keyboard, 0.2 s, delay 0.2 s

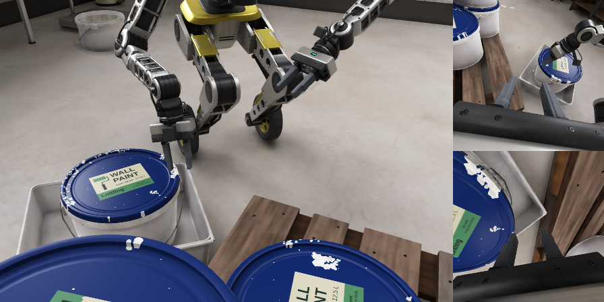R -119 604 869, 14 94 -30, 98 -18 -11, 41. L 165 413 943, -69 52 -50, -58 1 81, 44. Camera 902, 1 54 84, 100 -1 0

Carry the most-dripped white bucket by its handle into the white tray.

R> d21 f23 w8 k2 q5 j5
